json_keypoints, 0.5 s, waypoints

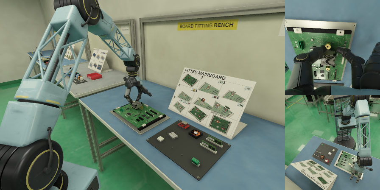R 791 -4 57, -1 0 -100, 85 -53 -1, 27, tips 0 -30 177, 30 125 157, 0 21 177, -30 123 158. Base. Camera -105 -378 527, 86 30 -41, 31 -95 -5
{"arm": {"points": [792.1, -3.9, 176.6, 771.3, 9.0, 56.8, 811.2, -16.1, 56.4], "thumb": [0.0, -29.8, 176.6], "index": [30.3, 124.5, 157.2], "middle": [0.0, 20.6, 177.3], "ring": [-30.3, 123.3, 158.3]}, "base": [0.0, 0.0, 0.000]}

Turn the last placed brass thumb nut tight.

{"arm": {"points": [780.5, 29.5, 176.5, 763.1, 40.7, 56.5, 798.2, 18.5, 56.5], "thumb": [0.0, -21.1, 175.1], "index": [30.3, 124.1, 157.4], "middle": [0.0, 22.5, 178.2], "ring": [-30.3, 125.5, 156.4]}, "base": [0.1, 0.0, 0.000]}
